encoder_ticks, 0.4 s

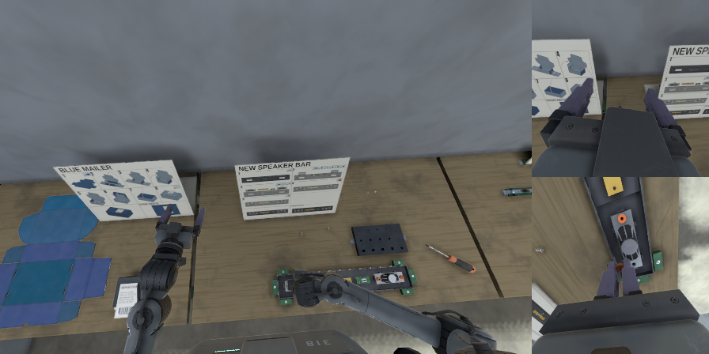R joints -12 38 -59 117 -31 -76 12, 109 -119 84, 1 -1 -100, -99 11 -1, 13. L joints -45 12 0 138 0 -30 0, 370 252 312, 89 -6 -46, -14 -98 -15, 94. Torso joints 637. Base. Head -4 68. Camera 217 -4 945, 37 -3 -93, -7 -100 0
1910,2486,1373,3384,1700,1181,2187,13,1535,2184,2048,3619,2050,1708,2048,94,637,0,0,2048,2002,2821

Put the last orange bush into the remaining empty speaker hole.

2033,2451,1172,3292,1796,1213,2173,10,1535,2185,2047,3619,2049,1708,2049,94,637,0,0,2048,2003,2821
